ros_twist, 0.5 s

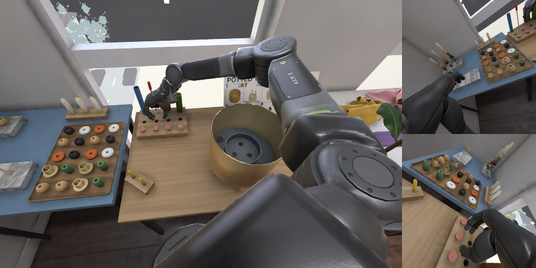R 564 -193 142, -1 0 -100, 57 82 0, 32, tips 15 23 124, 24 70 125, 6 70 125, -10 40 66, -22 39 59. L 373 403 339, 0 0 -100, -97 26 0, 96, tips 14 31 112, 21 -124 112, 4 -125 113, -13 -125 110, -29 -121 89. Base. Head -36 52. Camera 66 -44 674, 48 -36 -80, -59 -81 2

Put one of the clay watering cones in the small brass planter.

right_twist: {linear: {x: 0.107, y: 0.127, z: -0.119}, angular: {x: 0.00, y: 0.00, z: 0.00}}
right_gripper: {position: 0.032}
right_thumb: {thumb_x: 0.000, thumb_y: 0.000, thumb_z: 0.000}
right_index: {index_x: 0.000, index_y: 0.000, index_z: 0.000}
right_middle: {middle_x: 0.000, middle_y: 0.000, middle_z: 0.000}
right_ring: {ring_x: 0.000, ring_y: 0.000, ring_z: 0.000}
right_little: {little_x: 0.000, little_y: 0.000, little_z: 0.000}
left_twist: {linear: {x: 0.001, y: 0.002, z: -0.001}, angular: {x: 0.00, y: 0.00, z: 0.00}}
left_gripper: {position: 0.096}
left_thumb: {thumb_x: 0.000, thumb_y: 0.000, thumb_z: 0.000}
left_index: {index_x: 0.000, index_y: 0.000, index_z: 0.000}
left_middle: {middle_x: 0.000, middle_y: 0.000, middle_z: 0.000}
left_ring: {ring_x: 0.000, ring_y: 0.000, ring_z: 0.000}
left_little: {little_x: 0.000, little_y: 0.000, little_z: 0.000}
cmd_vel: {linear: {x: 0.000, y: 0.000}, angular: {z: 0.000}}
head: {pan: 0.00, tilt: 0.00}
